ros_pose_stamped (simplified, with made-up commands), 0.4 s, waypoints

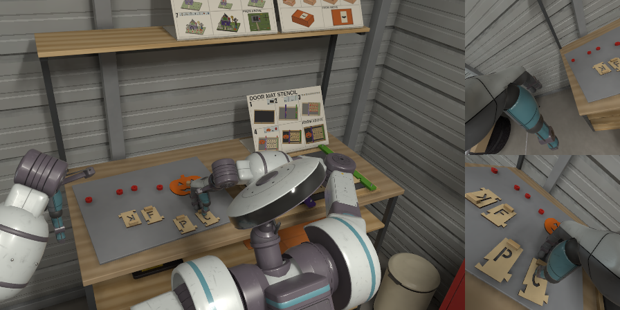R 656 -30 34, -1 0 -100, 99 14 -1, 22, tips 21 37 153, 30 79 155, 5 79 155. L 454 476 304, 0 1 -100, -97 -26 0, 119, tips 21 14 152, 30 -130 154, 6 -130 154. Base. Camera -449 439 1021, 75 -40 -53, -44 -90 6
right_pose: {position: {x: 0.6558, y: -0.0303, z: 0.0344}, orientation: {x: -0.657, y: -0.754, z: 0.002, w: 0.002}}
right_gripper: {position: 0.0219}
right_thumb: {thumb_x: 0.0208, thumb_y: 0.0369, thumb_z: 0.1534}
right_index: {index_x: 0.0301, index_y: 0.0793, index_z: 0.1551}
right_middle: {middle_x: 0.0054, middle_y: 0.0793, middle_z: 0.1549}
left_pose: {position: {x: 0.4543, y: 0.4760, z: 0.3036}, orientation: {x: -0.793, y: 0.609, z: 0.002, w: 0.003}}
left_gripper: {position: 0.1190}
left_thumb: {thumb_x: 0.0214, thumb_y: 0.0135, thumb_z: 0.1519}
left_index: {index_x: 0.0299, index_y: -0.1296, index_z: 0.1536}
left_middle: {middle_x: 0.0058, middle_y: -0.1301, middle_z: 0.1545}
base: {forward: 0.0000, left: 0.0000, turn_left: 0.000}

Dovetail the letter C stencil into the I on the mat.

right_pose: {position: {x: 0.6561, y: -0.0306, z: 0.0318}, orientation: {x: -0.657, y: -0.754, z: 0.003, w: 0.001}}
right_gripper: {position: 0.0000}
right_thumb: {thumb_x: 0.0209, thumb_y: 0.0448, thumb_z: 0.1527}
right_index: {index_x: 0.0301, index_y: 0.0696, index_z: 0.1542}
right_middle: {middle_x: 0.0054, middle_y: 0.0706, middle_z: 0.1540}
left_pose: {position: {x: 0.4550, y: 0.4760, z: 0.3033}, orientation: {x: -0.793, y: 0.609, z: 0.003, w: 0.003}}
base: {forward: 0.0001, left: 0.0001, turn_left: 0.000}
